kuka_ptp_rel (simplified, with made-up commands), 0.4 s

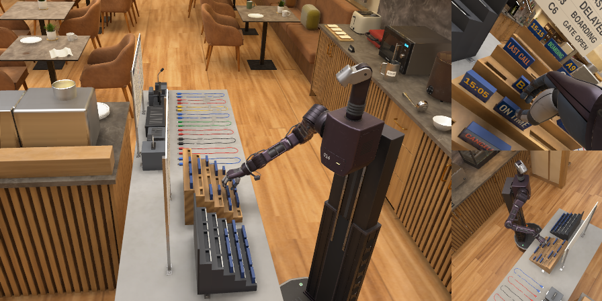R joints -38 36 15 109 -4 -33 55, 316 -426 122, 25 -13 -96, 85 -45 28, 19, tips 13 23 105, 20 55 105, 6 55 105, -8 34 56, -18 33 50. Torso joints 905. Base. Camera 1283 876 1379, -49 -68 -54, -82 56 4

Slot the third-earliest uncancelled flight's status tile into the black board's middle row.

PTP_REL {A1 2.04, A2 -1.87, A3 -1.03, A4 -4.83, A5 -1.58, A6 3.70, A7 -0.60}
GRIP(19.4)
